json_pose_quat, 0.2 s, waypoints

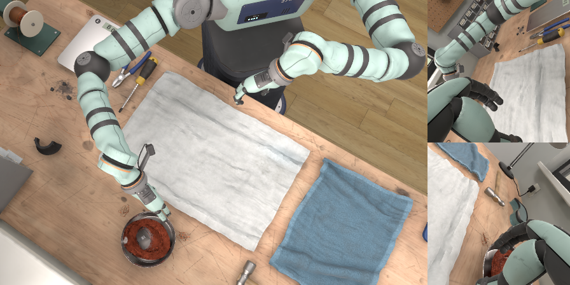R 592 -427 91, 6 0 -100, 91 40 6, 49, tips 12 9 105, 18 71 105, 4 70 105. L 387 -127 205, 2 -1 -100, -5 100 -1, 50, tips 13 -8 105, 18 -71 105, 4 -71 105. Camera 732 -307 1040, -28 6 -96, 23 97 0
{"right": {"position": [0.592, -0.427, 0.091], "rotation": [0.024, 0.547, 0.837, 0.018], "gripper": 0.049, "thumb": [0.012, 0.009, 0.105], "index": [0.018, 0.071, 0.105], "middle": [0.004, 0.070, 0.105]}, "left": {"position": [0.387, -0.127, 0.205], "rotation": [0.012, -0.024, 1.000, -0.007], "gripper": 0.050, "thumb": [0.013, -0.008, 0.105], "index": [0.018, -0.071, 0.105], "middle": [0.004, -0.071, 0.105]}}

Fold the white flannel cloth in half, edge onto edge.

{"right": {"position": [0.587, -0.418, 0.086], "rotation": [0.018, 0.514, 0.858, 0.017], "index": [0.018, 0.070, 0.106], "middle": [0.004, 0.071, 0.105]}, "left": {"position": [0.379, -0.135, 0.179], "rotation": [0.011, 0.055, 0.998, -0.007], "middle": [0.004, -0.070, 0.105]}}
